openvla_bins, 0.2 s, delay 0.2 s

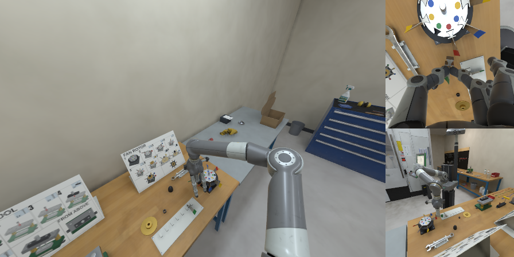R 8 327 855, 0 83 55, 40 51 -77, 0, tips 0 -12 175, 30 94 176, 0 8 178, -30 106 172. Base. Camera 870, 0 -84 -54

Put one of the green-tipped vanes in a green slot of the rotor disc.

139 122 145 127 145 139 0 128 128 128 128 128 128 128 128 128 128 128 128 128 128 128
